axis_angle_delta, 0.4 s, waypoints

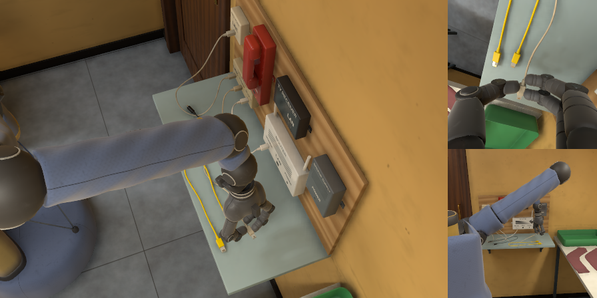R 320 -904 68, -1 -14 -99, 99 -15 1, 6, tips 0 -16 159, 15 13 160, -15 13 161. Base. Camera -102 -1177 1238, 41 34 -85, 64 -77 0

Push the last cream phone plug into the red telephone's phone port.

position: 3.8 7.0 6.5; rotation: -0.12 0.01 0.99 19.5; gripper: 0.0; thumb: 0.0 0.5 -0.2; index: 0.0 -0.3 -0.1; middle: 0.0 -0.5 -0.2
base: 0.0 0.0 0.0
